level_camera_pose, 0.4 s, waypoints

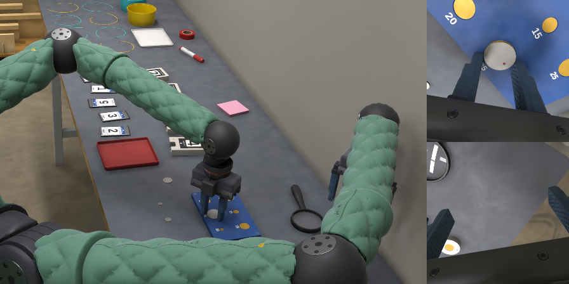R 397 837 1163, 0 100 0, 86 0 -52, 110. L 83 960 1257, 0 100 0, 88 0 -48, 34. Camera 984, 5 52 86, 100 -9 0
R599709541500600500586500448110 L521740564500600500588500452034

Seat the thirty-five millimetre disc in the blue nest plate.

L520739564500600499588500452049
